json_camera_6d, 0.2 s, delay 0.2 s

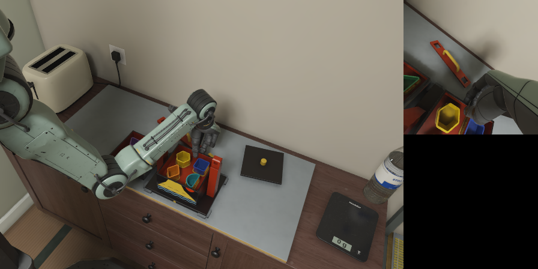R -15 62 1164, -22 87 45, 42 -33 84, 1, tips 20 45 148, 31 64 149, 9 66 149, -14 52 67. Base. Camera 1798, 7 -69 -72
{"arm": {"position": [-0.015, 0.062, 1.164], "rotation": [-0.880, -0.372, 0.295, 0.423, -0.331, 0.844], "gripper": 0.001, "thumb": [0.020, 0.045, 0.148], "index": [0.031, 0.064, 0.149], "middle": [0.009, 0.066, 0.149], "ring": [-0.014, 0.052, 0.067]}, "base": [0.000, 0.000, 0.000]}

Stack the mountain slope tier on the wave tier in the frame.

{"arm": {"position": [-0.015, 0.063, 1.164], "rotation": [-0.880, -0.372, 0.296, 0.422, -0.324, 0.847], "gripper": 0.005, "thumb": [0.020, 0.043, 0.148], "index": [0.031, 0.067, 0.149], "middle": [0.009, 0.068, 0.149], "ring": [-0.014, 0.051, 0.068]}, "base": [0.000, 0.000, 0.000]}
